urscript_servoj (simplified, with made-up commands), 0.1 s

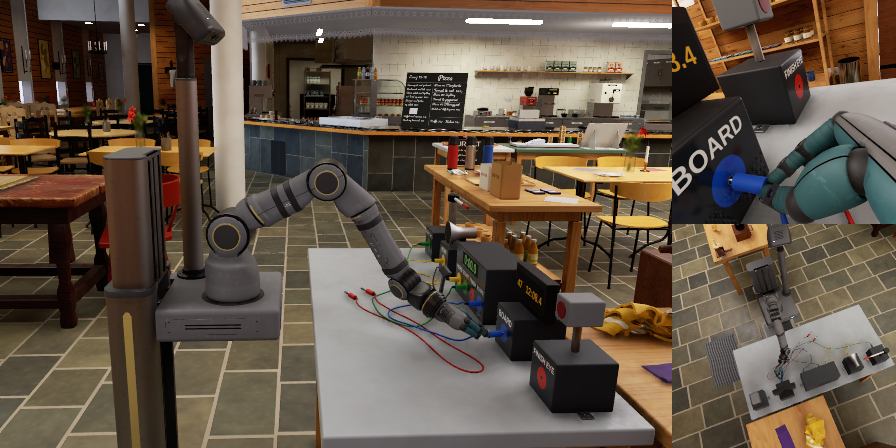R joints 7 53 2 96 50 -44 44, 643 -151 45, 87 0 -50, -1 -100 0, 0, tips 13 33 104, 13 47 105, 5 38 53. Torso joints 525. Base. Camera 208 -1354 588, 7 97 -23, 100 -7 2
servoj([0.1298, 0.9195, 0.0276, 1.6814, 0.8767, -0.7646, 0.7745])
rq_move(255)
set_thumb([0.013, 0.033, 0.104])
set_index([0.013, 0.047, 0.105])
set_middle([0.005, 0.038, 0.053])
set_torso([0.525])
set_base([0.000, 0.000, 0.0000])

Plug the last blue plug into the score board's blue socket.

servoj([0.1299, 0.9225, 0.0280, 1.6842, 0.8715, -0.7679, 0.7807])
set_thumb([0.013, 0.039, 0.102])
set_index([0.014, 0.040, 0.102])
